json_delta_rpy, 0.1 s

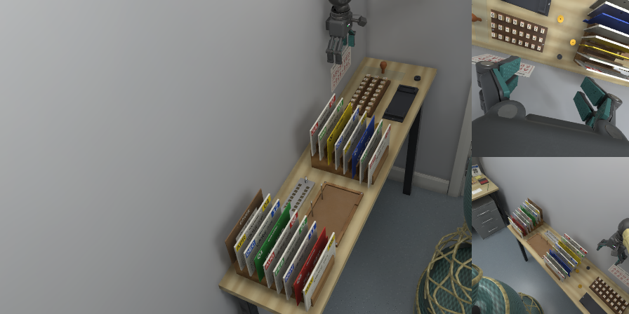R 702 -194 310, 0 0 -100, 0 100 0, 104. Base. Camera 105 1182 1317, 47 -54 -70, -84 -52 -17

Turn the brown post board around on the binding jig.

{"arm": {"position": {"x": -4.0, "y": 25.6, "z": -3.8}}}
